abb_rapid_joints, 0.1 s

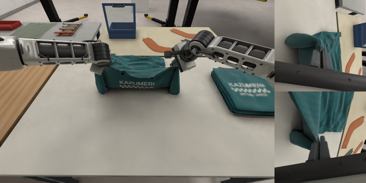R joints 76 39 -82 84 -120 57 -62, 621 -176 990, 56 16 -82, 74 34 57, 2. L joints 89 28 -108 85 42 -71 150, 623 181 991, 66 29 -69, 74 -35 57, 3. Torso joints 482. Base. Head 0 48. Camera 119 0 1353, 67 0 -74, 0 -100 0
T_ROB_R: MoveAbsJ [75.6,39.3,-82.4,84.2,-120.2,57.0,-62.4], vmax, fine, tool0;
T_ROB_R: g_MoveTo 2.4;
T_ROB_L: MoveAbsJ [89.1,27.5,-107.8,85.5,41.8,-71.4,149.6], vmax, fine, tool0;
T_ROB_L: g_MoveTo 3.1;
Set_torso [482.1];
Set_base [0.0,0.0,0.0];
Set_head [0.0,48.0];

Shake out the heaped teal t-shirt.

T_ROB_R: MoveAbsJ [70.1,43.7,-86.4,92.9,-121.2,57.0,-56.3], vmax, fine, tool0;
T_ROB_R: g_MoveTo 1.1;
T_ROB_L: MoveAbsJ [84.4,28.6,-111.8,93.0,41.7,-75.6,155.7], vmax, fine, tool0;
T_ROB_L: g_MoveTo 0.0;
Set_base [-0.1,0.0,0.0];
Set_head [0.0,47.9];
